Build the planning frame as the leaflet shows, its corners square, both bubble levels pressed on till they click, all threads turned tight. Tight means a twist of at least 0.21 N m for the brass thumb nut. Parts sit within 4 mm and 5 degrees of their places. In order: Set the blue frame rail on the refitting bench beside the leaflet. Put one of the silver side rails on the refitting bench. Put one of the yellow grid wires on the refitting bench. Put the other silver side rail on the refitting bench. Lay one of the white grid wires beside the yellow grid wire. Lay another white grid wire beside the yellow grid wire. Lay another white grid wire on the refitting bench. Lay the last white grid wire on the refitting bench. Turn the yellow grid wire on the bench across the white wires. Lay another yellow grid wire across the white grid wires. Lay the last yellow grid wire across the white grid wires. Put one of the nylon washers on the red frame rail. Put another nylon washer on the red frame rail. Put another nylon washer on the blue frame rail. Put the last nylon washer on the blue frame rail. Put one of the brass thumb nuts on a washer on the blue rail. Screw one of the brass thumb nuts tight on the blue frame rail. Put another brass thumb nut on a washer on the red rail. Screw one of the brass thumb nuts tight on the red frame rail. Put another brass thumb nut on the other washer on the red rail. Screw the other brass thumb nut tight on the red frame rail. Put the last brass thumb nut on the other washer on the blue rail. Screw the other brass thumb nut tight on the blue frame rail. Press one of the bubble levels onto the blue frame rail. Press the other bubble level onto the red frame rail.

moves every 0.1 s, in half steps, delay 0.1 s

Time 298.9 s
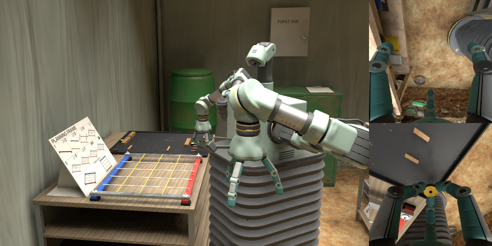C516 R523676768500600500599500485021t500482646i516509646m484509646e571577737 L537609471500600500457500590142t500582647i571459647m429459647e601579463

R503454501t500517492i477489487m523487486
Rt500519490i475488484m525485483
Rt500520489i474487483m526485482
hold
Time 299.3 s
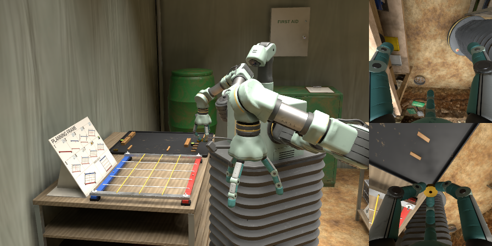C516 R523667768500600500599500485020t500482646i516509646m484509646e572571735 L537609471500600500457500590142t500582647i571459647m429459647e601579463

hold
R485498480500490500500
R464498455500480500500
R436498424500466500500
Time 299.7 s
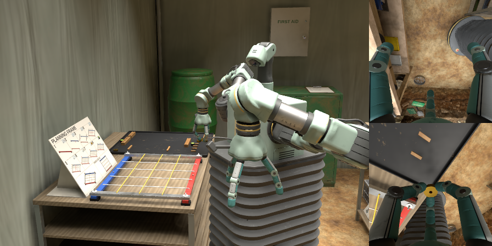C516 R522667767500600500599500487020t500483646i516509646m484509646e572571735 L538609471500600500457500590142t500582647i571459647m429459647e601579463

R419498404500456500500e456490508
R405498388500450500500
R398498380498446501500
R394498374498442501500
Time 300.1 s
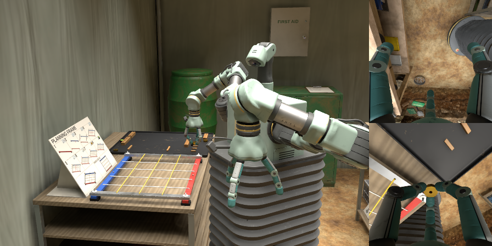C516 R508667752500600500599500511020t500483646i516509646m484509646e566569736 L537609471500600500457500590142t500582647i571459647m429459647e601579463

R392498373498442501500e403506512
R391498371500442500500e397518512
R391498371500442500500
R393498371500442500500t500519490i474488484
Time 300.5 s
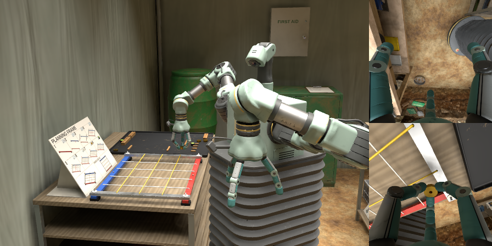C516 R488667729500600500589499546020t500483646i516509646m484509646e546570739 L537609471500600500457500590142t500582647i571459647m429459647e601579463

R394498373498442501500
R394498373498442501500
R392498373498442501500
R392498373500442500500
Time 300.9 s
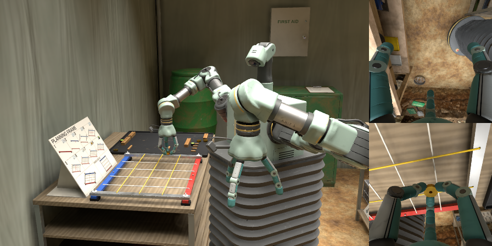C516 R472667711501600500572499569020t500483646i515509646m484509646e531574738 L537609471500600500457500590142t500582647i571459647m429459647e601579463

R391498371499442503500
R393498371499442503500
R393498371499442503500
R394498373500442500500
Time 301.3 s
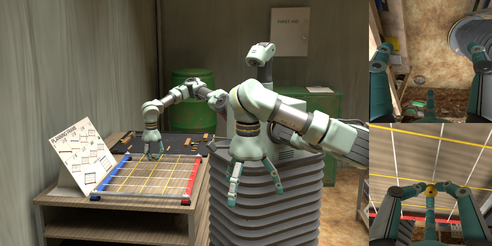C516 R454667691500600500546500589020t500483646i515510646m484509646e510588734 L537609471500600500457500590142t500582647i571459647m429459647e601579463

R392496373500442500500e369612408
R392496373500442500500
R391494371501442502500
R393494371501442502500
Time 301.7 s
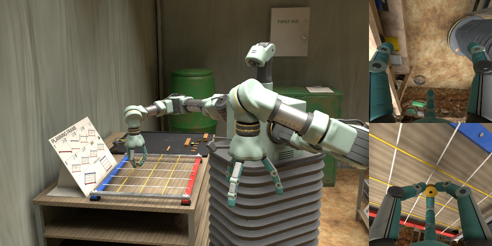C516 R434667668501600500511500599020t500483646i515510646m484509646e484609717 L537609471500600500457500590142t500582647i571459647m429459647e601579464

R393496371501442502500
R394496373501442502500
R394496374501442502500
R397496378501444502500
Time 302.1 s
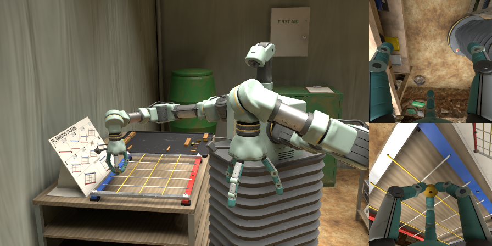C516 R418667650501600500483500599020t500483646i515510646m484509646e471612701 L537609471500600500457500590142t500582647i571459647m429459647e601579464

R404498386501446502500
R418498403499454503500
R436498424499464503500
R460498454499478503500
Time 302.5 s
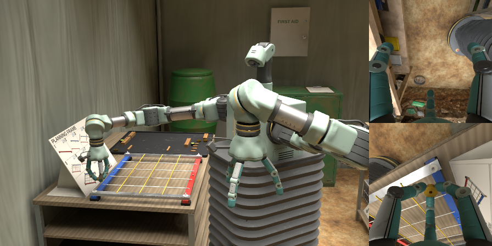C516 R403667631501600500456500590020t500483646i515510646m484509646e460610677 L537610471500600500457500590142t500582647i571459647m429459647e602579464

hold
hold
hold
hold
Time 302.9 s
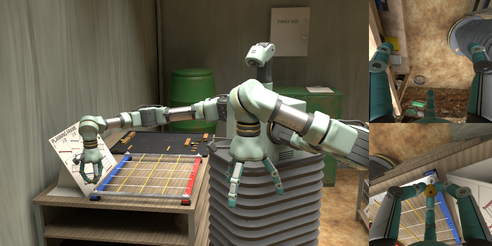C516 R399667627500600500449500586020t500483646i515510646m484509646e457609667 L538609471500600500457500590142t500582647i571459647m429459647e602579464

R503498501500500500500
R503498501t499518491i474489484m527485482
R503502501
R501510502
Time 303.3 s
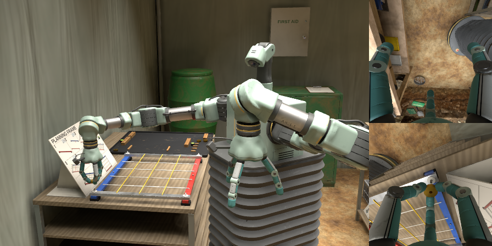C516 R399668627500600500449500586020t500483646i515510646m483509646e457609667 L538610471500600500457500590142t500582647i571459647m429459647e602579464

R501518504
R501524504
R503526503
R503524501
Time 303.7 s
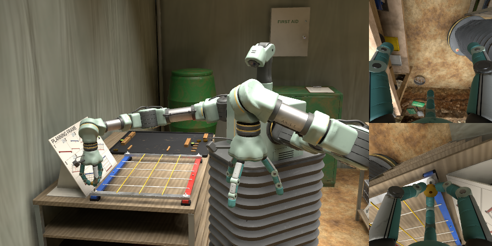C516 R398671627500600500449500586020t500483646i515510646m483509646e457610667 L538609471500600500457500590142t500582647i571459647m429459647e602579464

R503520501500482500500
R503514501500452500500t499518491i475488484m528486481
R503510501500422500500
R503508501500404500500e498502488
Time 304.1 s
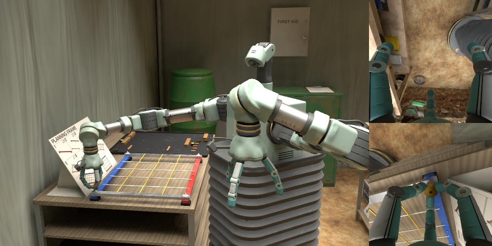C516 R399674627500600500438500578020t500483646i515510646m484509646e458612667 L538610471500600500457500590142t500582647i571459647m429459647e602579464

R503508501500398500500
R503508501500398500500
R503508501500414500500
R503502501500444500500
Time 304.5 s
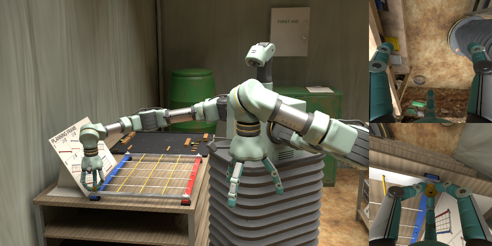C516 R399676627500600501406500534020t500483646i515510646m484509646e457612666 L538609471500600500457500590142t500582647i571459647m429459647e602579464

hold
hold
Rt499518491i476486485
Rt499518491m529488481
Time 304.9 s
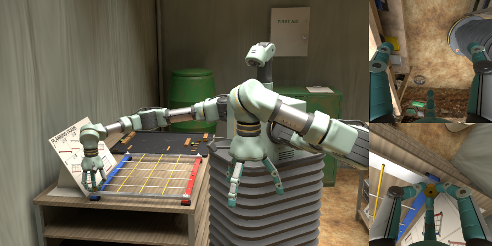C516 R399676628500600501401500517020t500482646i514511646m483508646e457611666 L538610471500600500457500590142t500582647i571459647m429459647e602579463

R503498501498508501500t499518491i477486485
R501500502498550501500t499519491
R501500502498598501500t499518491m530488481
R501500502500636500500t499518491
R500500500500652500500t499518491m528486481e501522483
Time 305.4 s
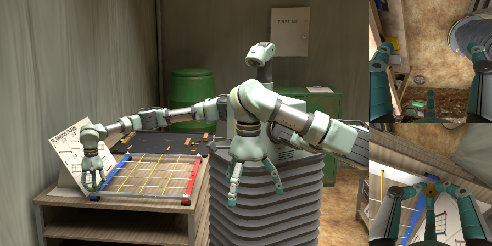C516 R399677628500600500407500537020t500482646i516509646m484510646e457612666 L538609471500600500457500590142t500582647i571459647m429459647e602579464

R500500500500656500500t499518490i475490485
R501500502500658500500t499518491
R501500502500660500500t499518491
R501500502500660500500t499518491m527485481
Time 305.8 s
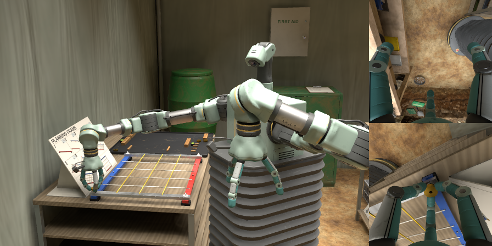C516 R398677628500600500466500594020t500483646i516509646m484510646e458615665 L538609471500600500457500590142t500582647i571459647m429459647e602579464

R501500502500660500500t499518491e504524486
R501500504500660500500t499517491i474490485m527484481
R501500504500660500500t499517491
R503500503500660500500t499517491
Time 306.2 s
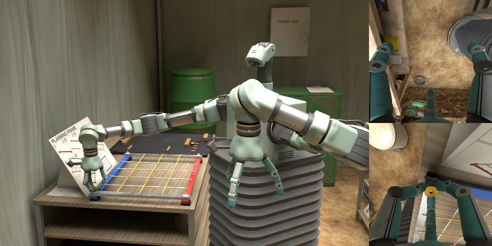C516 R398677628500600500552500586020t500483646i516509646m485510646e458618665 L538610471500600500457500590142t500582647i571459647m429459647e602579464

R503500503500656500500t499517491
R503500503500650500500t499517491i474490485
R503500503500646500500t499517491
R505500503500646500500t499517491e501508491
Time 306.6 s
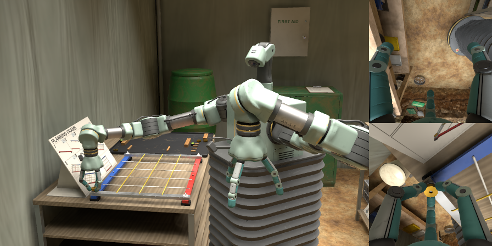C516 R398677628500600499600500506020t500483646i516509646m485510646e459621664 L538609471500600500457500590142t500582647i571459647m429459647e602579464

R505500503500646500500t499517491m527484481
R504500501500646500500t499517491i474491485e498498494
R504500501500644500500t499517491
R504500501500644500500t499517491e499496496
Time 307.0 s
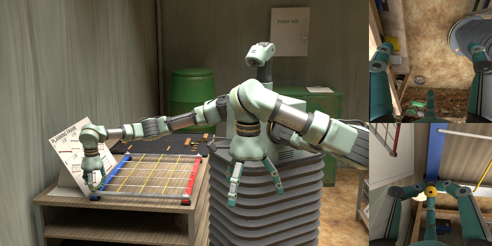C516 R398677628500600500580500439020t500483646i516509646m484510646e460622664 L538609471500600500457500590142t500582647i571459647m429459647e602579463

R504500501500646500500t499517491
R504500501500648500500t499518491m527484481e498496492
R504500501500650500500t499518491
R504500499500650500500t499518491e498494492
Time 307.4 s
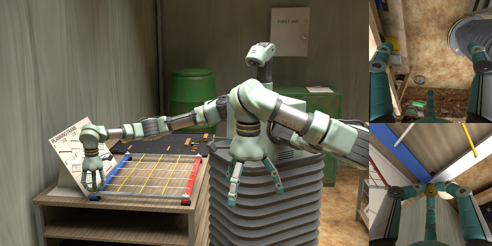C516 R399677628499600500511500401020t500482646i516509646m484509646e460622664 L538609471500600500457500590142t500582647i571459647m429459647e602579464

R504500499498652501500t499517491
R502498499498654501500t499518491
R502500499498648501500t499518491i475491486
R502500499499610498500t499517491
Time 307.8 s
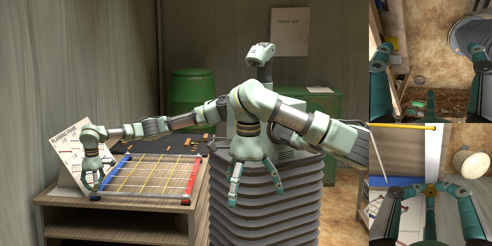C516 R399677628499600500433500425020t500482646i516509646m484509646e460622664 L538610471500600500457500590142t500582647i571459647m429459647e602579464

Rt499517491
R502498499500524500500t499517492
Rt499517491
Rt499517491
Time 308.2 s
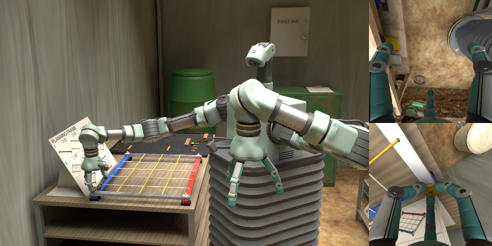C516 R399677628500600500407500465020t500482646i516509646m484509646e460623663 L538609471500600500457500590142t500582647i571459647m429459647e602579464

Rt499518491
Rt499509496i487496494m515491492
R503496501t500499500i499500500m501500500e497492497
Rt500498500i501501500m499501500e495488497
R501494502t500498500i502501500m498501500
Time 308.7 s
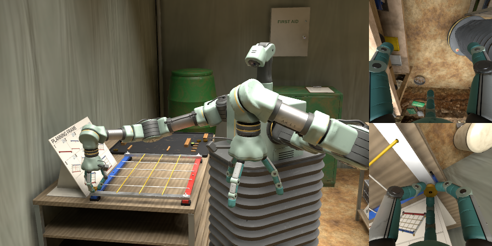C516 R399677628500600501406500465023t500481646i516510646m482510646e460623663 L538609471500600500457500590142t500582647i571459647m429459647e602579464

R501494502500474500500t500497500i503502500m498501500e492474502
R501494502500428500500t500495500i505503500m496503500e490456509
R501494504500384500500t500495500
R502494506498358501500
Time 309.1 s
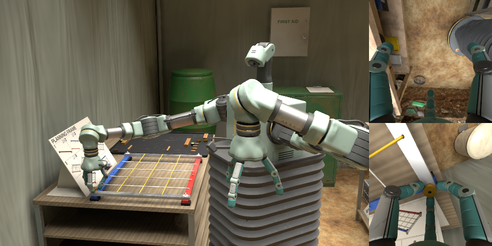C516 R399676627500600501415500447032t500476646i520512646m479512646e459620664 L538610471500600500457500590142t500582647i571459647m429459647e602579464

R503496503497350499500i502501500
R501498504500348500500
R501498502500348500500
R501498502500346500500
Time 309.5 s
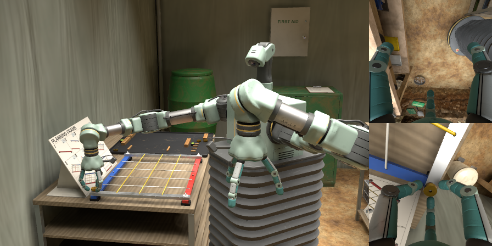C516 R398676628500600500482500402036t500474646i523513646m477513647e458615667 L538609471500600500457500590142t500582647i571459647m429459647e602579464

R503498501500346500500
R503498501500346500500
R503498503500346500500
R501496502500346500500
